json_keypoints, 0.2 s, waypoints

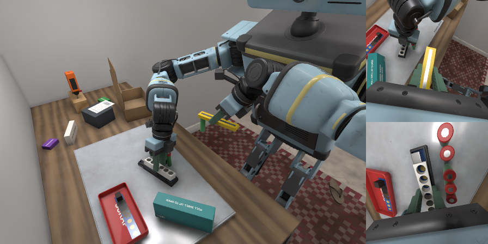R 529 -167 52, 23 9 -97, -93 -28 -25, 26. L 360 -68 241, 17 -55 -82, -96 -28 -1, 24. Base. Camera 736 298 591, -46 -68 -57, -81 58 -3
{"right": {"points": [500.7, -177.1, 168.1, 549.7, -160.2, 57.5, 507.4, -173.1, 46.2]}, "left": {"points": [339.3, -1.7, 339.3, 338.4, -74.2, 241.2, 380.9, -61.6, 241.5]}, "base": [0.0, 0.0, 0.000]}

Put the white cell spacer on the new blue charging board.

{"right": {"points": [514.3, -173.1, 168.9, 548.6, -160.5, 52.9, 511.0, -172.1, 47.4]}, "left": {"points": [339.3, -1.5, 339.4, 343.1, -72.7, 241.4, 376.2, -62.9, 241.6]}, "base": [-0.1, -0.1, 0.000]}
